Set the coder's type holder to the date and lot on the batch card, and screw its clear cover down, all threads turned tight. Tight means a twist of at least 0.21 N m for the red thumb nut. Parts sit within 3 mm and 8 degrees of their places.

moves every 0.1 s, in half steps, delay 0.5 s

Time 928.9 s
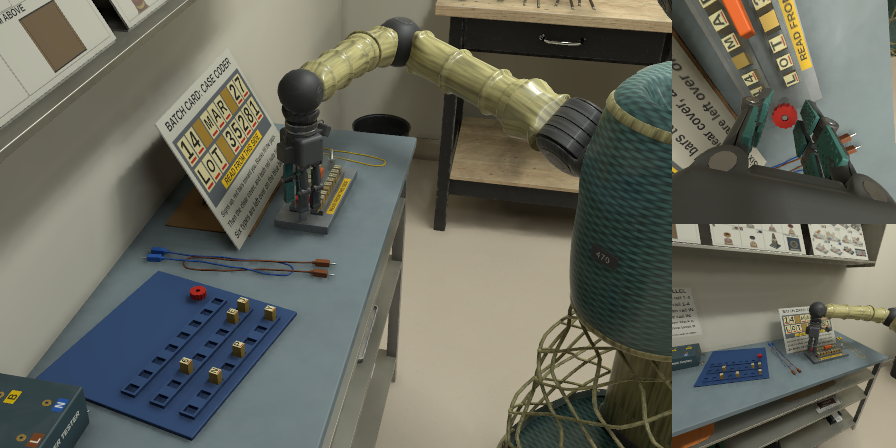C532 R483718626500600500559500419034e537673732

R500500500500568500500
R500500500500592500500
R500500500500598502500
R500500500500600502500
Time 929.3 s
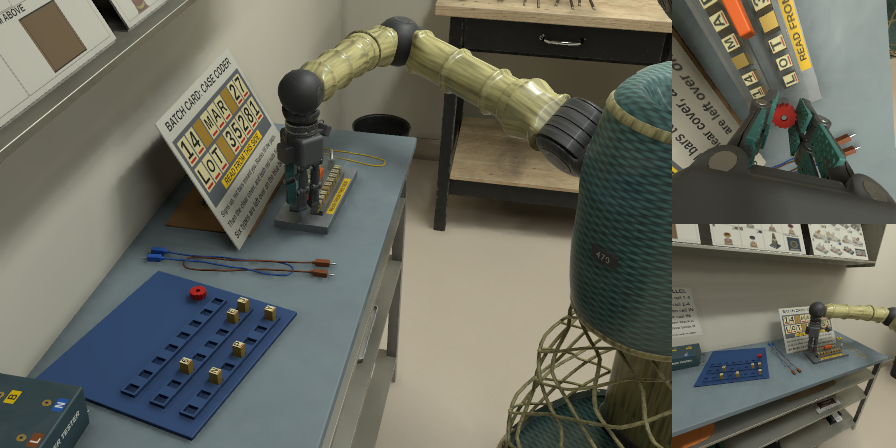C532 R483718626500600501559501419025e537673732

R500500500500600502500
R500500500500600500500
R500500500500600500500
R502500500500598502500
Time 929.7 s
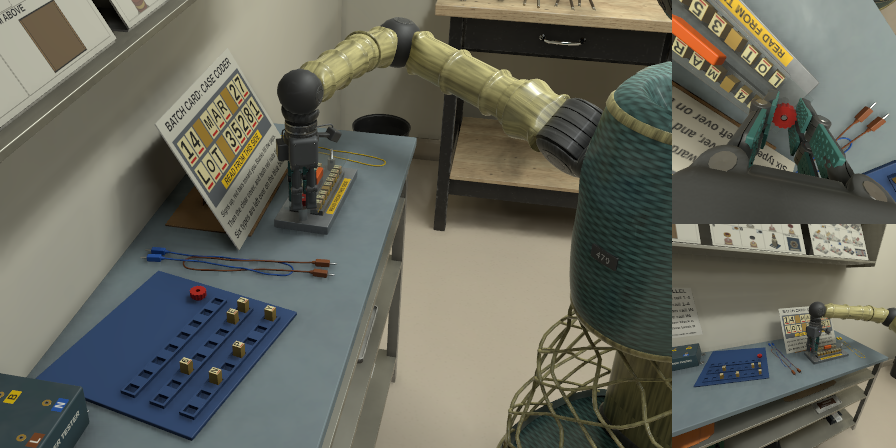C532 R483718626500600500501500400025e537673732

R502500500500598502500
R502500500500600502500
R502500500500598502500
R502500500500600502500
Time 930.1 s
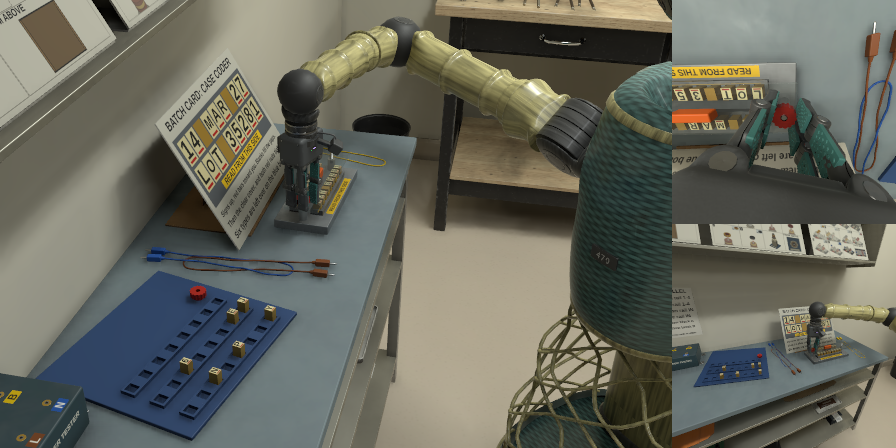C532 R483718626500600500432500427025e537673732

R502500500500600500500
R502500500500600500500
R502500500500598502500
R502500500500598502500
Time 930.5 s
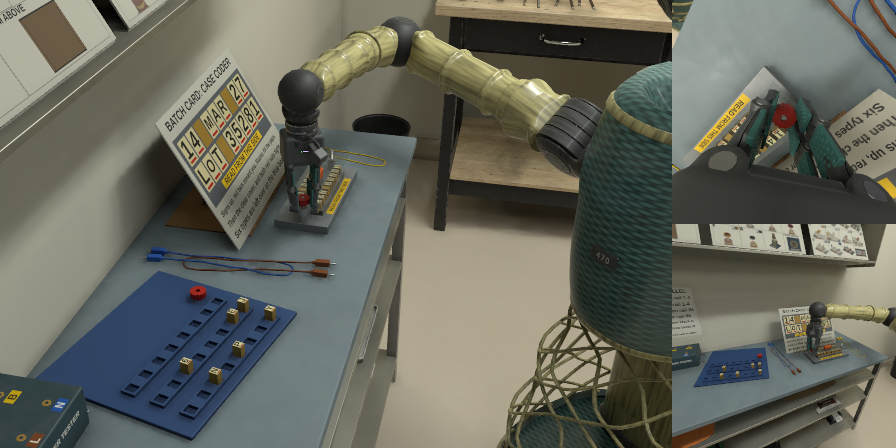C532 R483718626500600500400500494025e537673732

R502500500502600500500
R502500498502600500500e498502500
R502500498502600502500
R502500498500598502500
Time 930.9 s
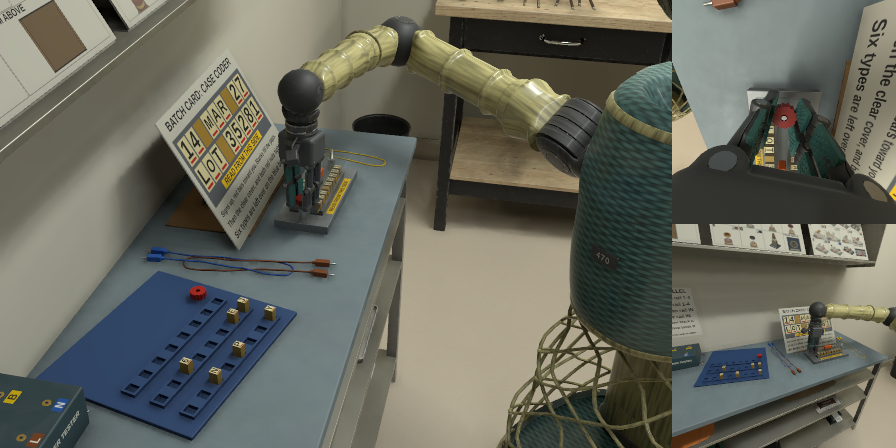C532 R483718626500600500424500565025e537672732

R502498498500598500500
R502498498500600500500
R502498498500600500500
R502498498500598500500
